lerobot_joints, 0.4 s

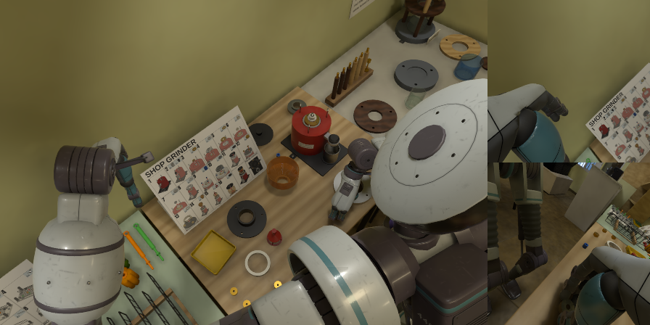R joints 62 59 -71 134 79 -63 -51, 339 -99 21, 0 -1 -100, -43 90 -1, 17, tips 21 37 154, 33 74 155, 9 74 154. L joints 33 83 33 124 86 -95 30, 517 480 509, 0 0 -100, -100 0 0, 119, tips 21 14 152, 30 -130 154, 6 -130 154. Torso joints 448. Base. Camera -4 361 1208, 51 -18 -85, -45 -89 -9
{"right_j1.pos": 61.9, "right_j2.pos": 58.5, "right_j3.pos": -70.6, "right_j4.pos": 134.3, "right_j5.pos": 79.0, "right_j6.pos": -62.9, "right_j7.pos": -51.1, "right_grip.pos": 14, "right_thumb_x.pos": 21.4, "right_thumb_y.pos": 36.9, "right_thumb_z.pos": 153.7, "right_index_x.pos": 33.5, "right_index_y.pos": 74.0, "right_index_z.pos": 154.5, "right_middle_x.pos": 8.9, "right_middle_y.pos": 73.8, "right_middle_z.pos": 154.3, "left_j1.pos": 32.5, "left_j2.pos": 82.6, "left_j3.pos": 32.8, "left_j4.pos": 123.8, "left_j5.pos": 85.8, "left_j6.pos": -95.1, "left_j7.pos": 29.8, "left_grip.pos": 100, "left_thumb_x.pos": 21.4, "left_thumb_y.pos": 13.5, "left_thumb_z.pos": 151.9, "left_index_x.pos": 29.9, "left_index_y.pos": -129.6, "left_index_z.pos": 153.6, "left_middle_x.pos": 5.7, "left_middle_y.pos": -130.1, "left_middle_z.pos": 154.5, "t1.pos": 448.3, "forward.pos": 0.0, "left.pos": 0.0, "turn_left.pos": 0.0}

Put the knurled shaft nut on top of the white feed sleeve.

{"right_j1.pos": 62.8, "right_j2.pos": 59.0, "right_j3.pos": -69.5, "right_j4.pos": 135.1, "right_j5.pos": 80.9, "right_j6.pos": -63.4, "right_j7.pos": -50.6, "right_grip.pos": 1, "right_thumb_x.pos": 23.4, "right_thumb_y.pos": 57.2, "right_thumb_z.pos": 147.9, "right_index_x.pos": 32.4, "right_index_y.pos": 65.1, "right_index_z.pos": 151.6, "right_middle_x.pos": 8.7, "right_middle_y.pos": 64.8, "right_middle_z.pos": 150.4, "left_j1.pos": 32.5, "left_j2.pos": 82.6, "left_j3.pos": 32.9, "left_j4.pos": 123.9, "left_j5.pos": 85.8, "left_j6.pos": -95.1, "left_j7.pos": 29.9, "left_grip.pos": 100, "left_thumb_x.pos": 21.4, "left_thumb_y.pos": 13.5, "left_thumb_z.pos": 151.9, "left_index_x.pos": 29.9, "left_index_y.pos": -129.6, "left_index_z.pos": 153.6, "left_middle_x.pos": 5.7, "left_middle_y.pos": -130.1, "left_middle_z.pos": 154.5, "t1.pos": 448.2, "forward.pos": 0.1, "left.pos": 0.0, "turn_left.pos": 0.0}
